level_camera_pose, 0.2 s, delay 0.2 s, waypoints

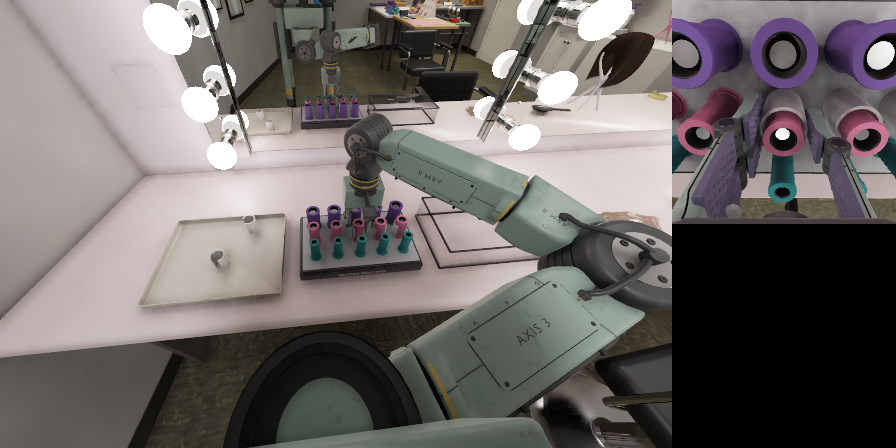R 59 448 384, 0 100 0, 99 0 10, 36. Base. Head -6 49. Camera 535, 0 75 66, 100 0 0
R515612346500600500599500510036 B500500500 E500500

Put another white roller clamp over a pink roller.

R515613346500600500599500511043
